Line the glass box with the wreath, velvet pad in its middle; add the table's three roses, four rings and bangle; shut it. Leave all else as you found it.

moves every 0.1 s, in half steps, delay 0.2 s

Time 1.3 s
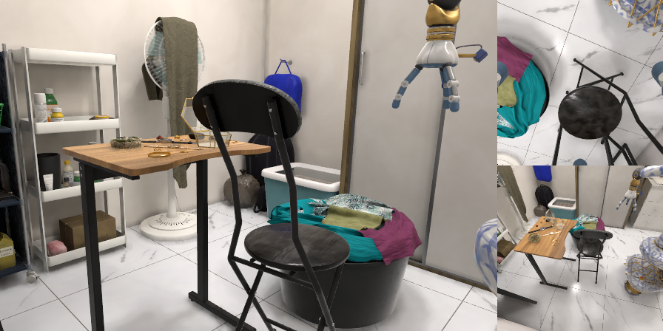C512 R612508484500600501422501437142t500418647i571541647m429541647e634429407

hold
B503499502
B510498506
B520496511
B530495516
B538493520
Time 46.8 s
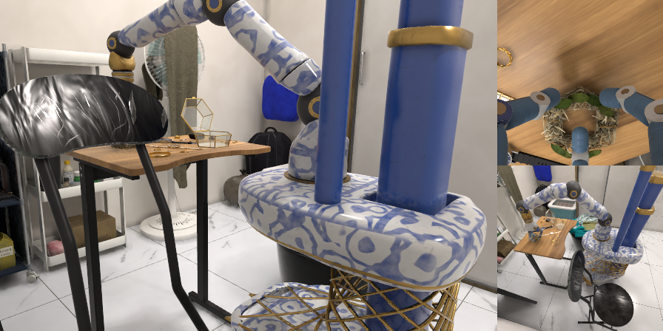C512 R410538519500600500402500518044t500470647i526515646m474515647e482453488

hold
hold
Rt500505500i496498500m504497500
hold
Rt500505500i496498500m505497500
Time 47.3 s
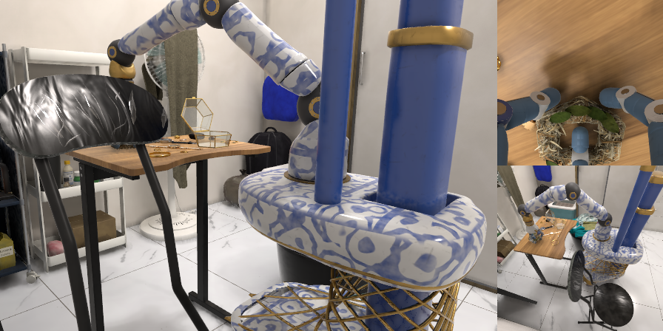C512 R410541519500600500402500518044t500470647i526515646m474515647e481454489

Rt500505500i496498500m505497500
Rt500505500i496498500m505498500
Rt500505500i496498500m505497500
Rt500505500i496498500m505497500
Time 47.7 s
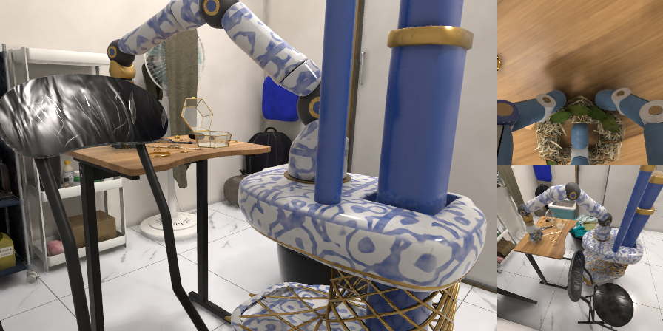C512 R410541519500600500402500518031t500477647i521512646m480511647e482454489

Rt500505500i496498500m505497500
Rt500505500i496497500m505497500
Rt500502499i498499499m503498498
Rt500505497i494496497m507496496
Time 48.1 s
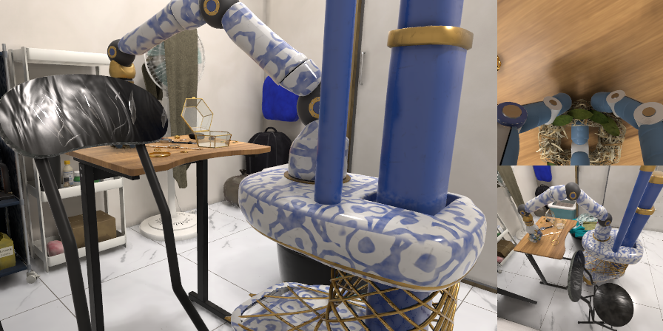C512 R410541519500600500402500518021t500482647i517510647m485509648e482454489

Ri493496496m508495495
hold
Ri494497497
Ri494498498
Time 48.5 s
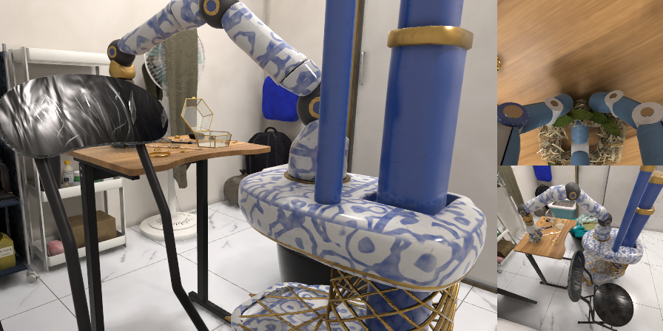C512 R410541519500600500402500518019t500483646i517509646m485508647e482454489

hold
hold
R500480500
R500458500
R502434500498500500500
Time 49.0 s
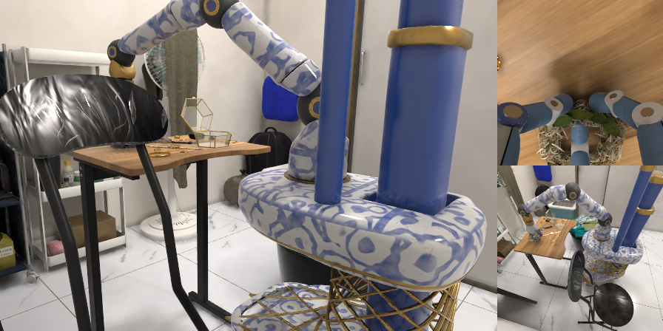C512 R410541519500600500402500518019t500483646i517509646m485508647e482453488

R502420500496502498500
R504404500492502498500
R510396502490504498500
R540410507488504496500
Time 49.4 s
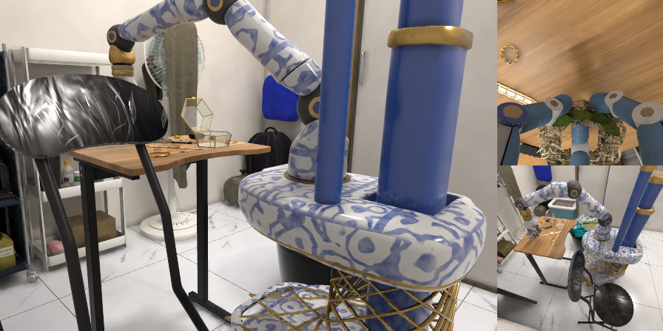C512 R410527519501600498402501519019t500483646i517509646m485508647e485451489

R572436510488504496500
R598466514488504496500
R610490514488504494500
R612506514486504494500i493498497
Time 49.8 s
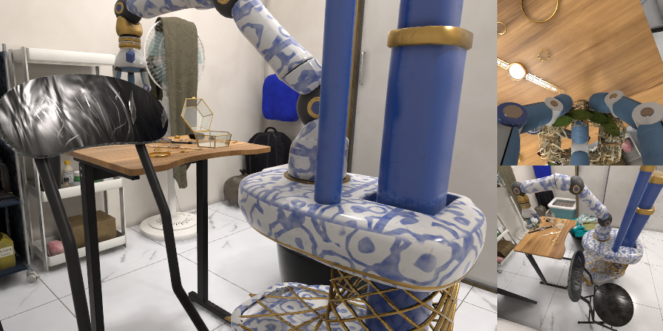C512 R421510520502599490402504521019t500483646i517509646m485508647e495443490

R614508514486504494500
R614508516486504494500
R612508518488504494500
R607512524488504494500
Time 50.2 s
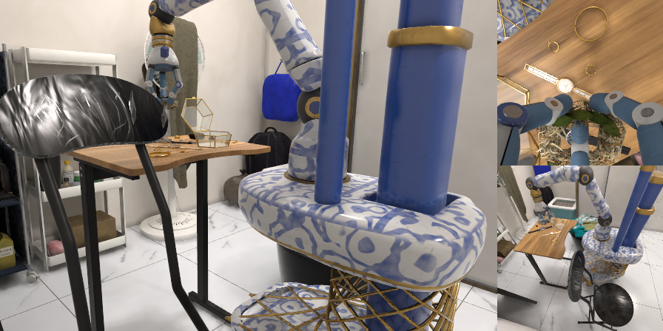C512 R444511523504598481403509523019t500483646i516510646m485508647e509435490

R597514532490504496500
R579518542492502496500
R561522547494500496500
R539534537496502496500
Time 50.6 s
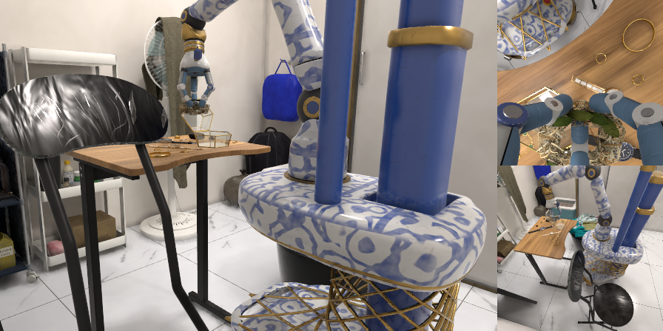C512 R465513529505596473404512525019t500483646i516510646m485508647e517432490

R525538523496502498500
R512526510
R504510506
hold
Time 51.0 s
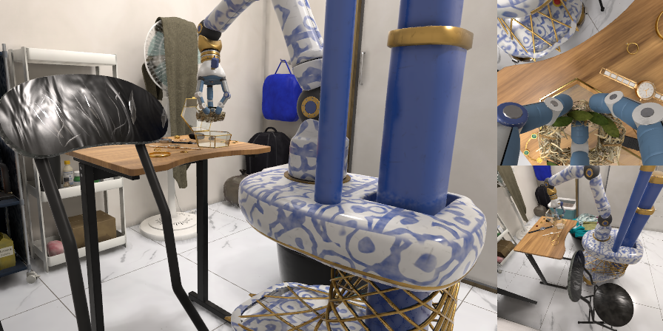C512 R473520535507595469404515525019t500483646i516510646m485508647e516433494

hold
R500520500
R500538502
R500548504
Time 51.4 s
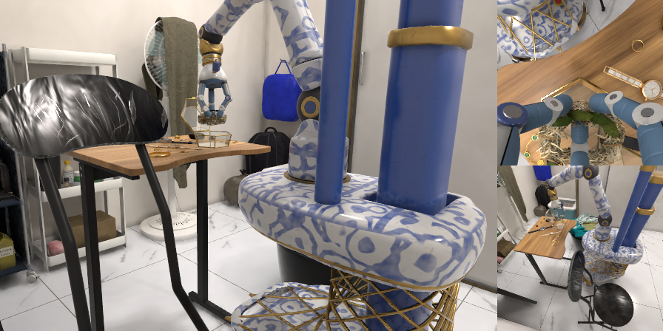C512 R473520536507595470404515525019t500483646i516510646m485508647e515433495

R502544502
R502536502
R500528500t500503498i495499498m506497497
R500514500t500501499i498500499m502499499
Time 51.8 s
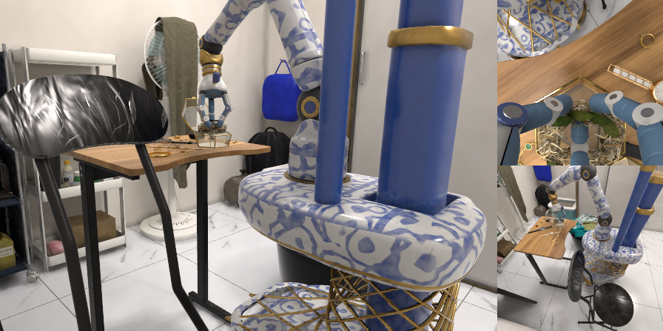C512 R473530536507595469404515525019t500483646i516510646m485508647e513435497

R500504500t500499500i500501500m499500500
Rt500499500i501501500m499501500
Rt500498500i501501500m498501500
Rt500498500i502502500m498501500
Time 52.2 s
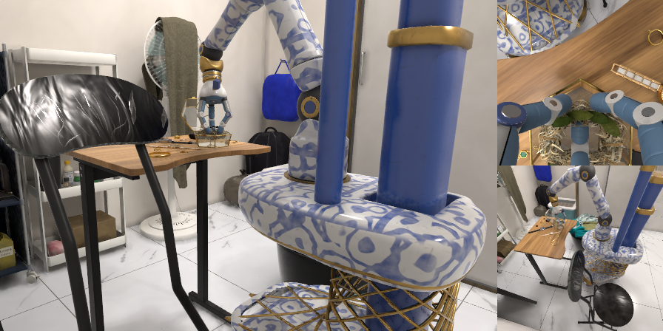C512 R473533536507595470404515525022t500482646i517510646m484509647e512436498

Rt500494500i505503500m494503500
Rt500494500i505503500m494503500
Ri503501500
hold
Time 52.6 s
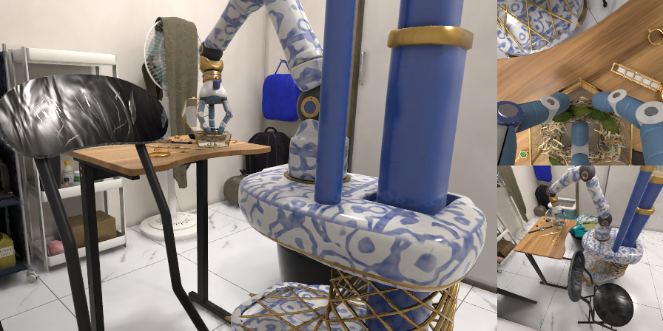C512 R473533536507595470404515525030t500477646i521512646m480511647e512436498

hold
hold
R500484502t500494501i505503501m495503500
R500468504504500500500t500492501i506504501m494504500
R500456506520500504500t500494500i505503500
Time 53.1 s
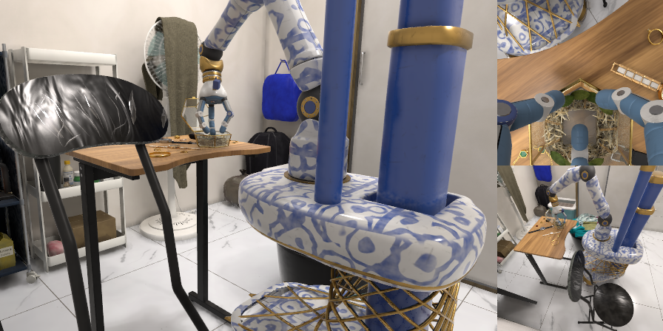C512 R473533536507595470404515525036t500474646i523513646m477513647e513435498

R498454508534500507500
R496458510540500509500
R494468514538500509500
R496480510524500505500
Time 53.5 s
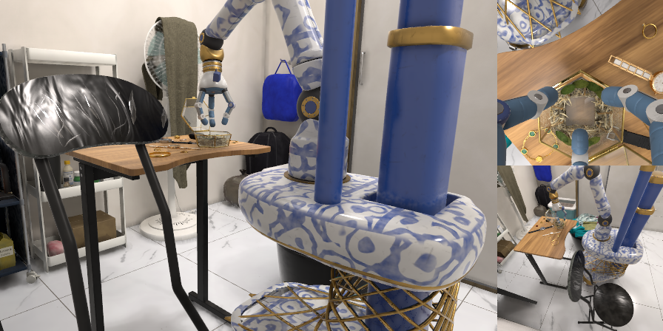C512 R472524538503599486404507527049t500467647i528516647m471516647e521430489

hold
hold
hold
R514508518492500506500t500502500i498499500m503498500
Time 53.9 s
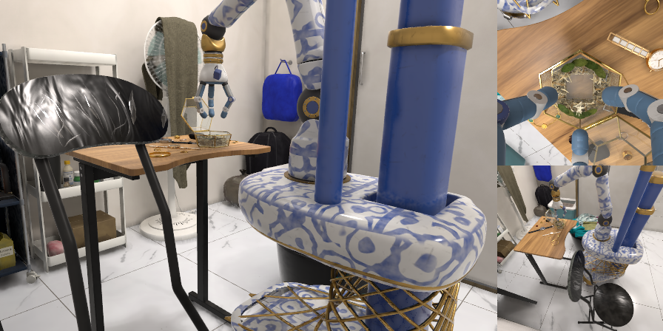C512 R472520541500600500404500528050t500467646i528516646m471517647e525429485

R527518535486500514500t500508500i493496500m508496500
R535522549478500522500t500512500i490494500m511494500
R535522549477500527500t500502499i497498499m504498499
R531520545479500524500t500510496i486492494m514492494
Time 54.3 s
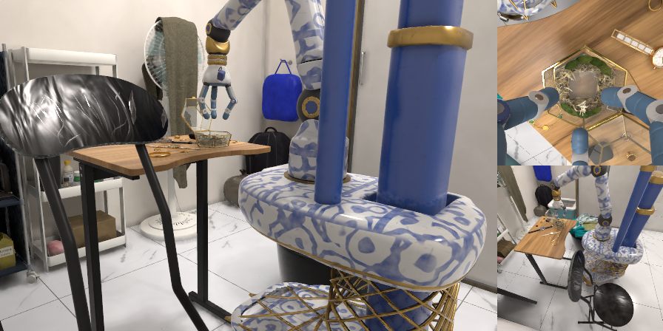C512 R475523545494600494404496528040t500472646i525514647m476514647e524430490

R525518537484502520500t500504500i497498500m503498500
R519514528488500514500t500506499i493496498m507496497
R516510522492500508500t500513495i484491492m516490491e489512526
R508506512496500504500t500498501i502502501m498501501
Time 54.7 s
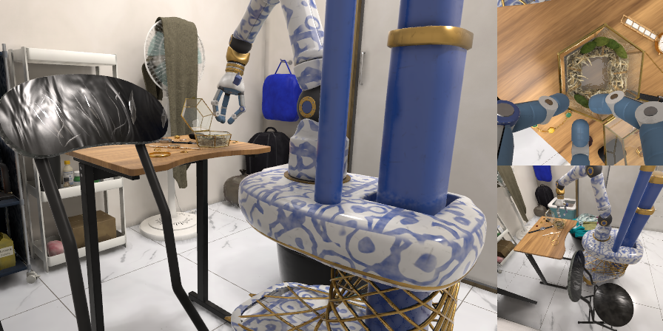C512 R481527553478595479406485530020t500481645i516509645m485509645e523433499

R502502504498500502500t500503499i496498499m504497499
R502500500t500493504i509506506m490506506
hold
R500502500
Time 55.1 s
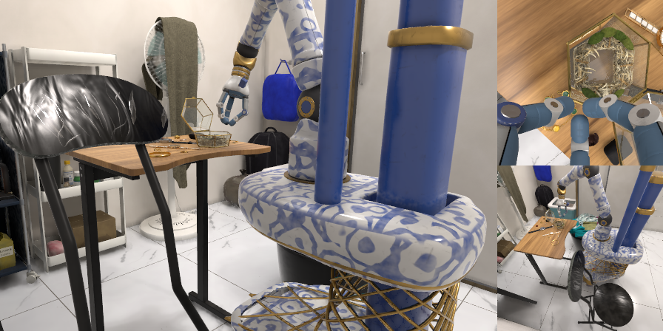C512 R482528556475594476406483530009t500485644i510506643m491505643e521434501

R500514498t500498501
R502526496
R502532498i501500500
R502532500
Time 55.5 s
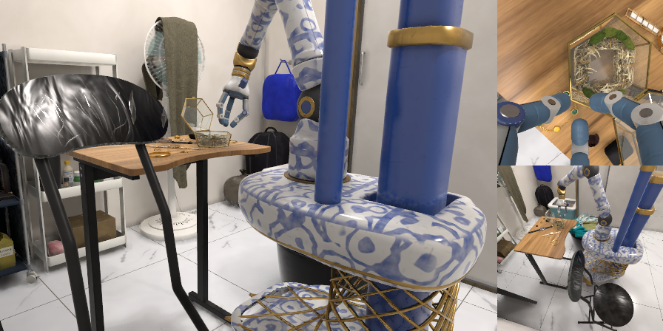C512 R482530555475594476406483530023t500480647i517510647m483509647e521434502

R500526500
R500520498
hold
R500502500
